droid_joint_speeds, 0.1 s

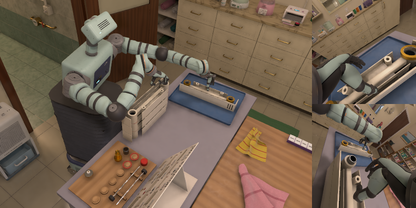R joints 95 41 -47 112 104 -111 88, 480 10 1059, 1 1 -100, 83 56 1, 28, tips 13 11 91, 13 67 92, 5 36 62. L joints 88 34 -45 44 71 -115 143, 734 276 930, 24 -14 -96, -17 -98 10, 66, tips 13 0 104, 18 -79 106, 3 -79 105. Torso joints 183. Base. Camera 821 -1034 1968, -23 68 -69, 93 36 4

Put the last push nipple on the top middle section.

[-0.21, 0.69, 0.20, 0.48, 0.29, -0.07, 0.22, 0.66, 0.000, 0.000, 0.000, 0.000, 0.000, 0.000, 0.000, 0.000, 0.000, 0.00, -0.01, -0.01, -0.02, -0.01, 0.02, -0.01, 0.18, 0.000, 0.000, 0.000, 0.000, 0.000, 0.000, 0.000, 0.000, 0.000, 0.004, 0.000, 0.000, 0.00]
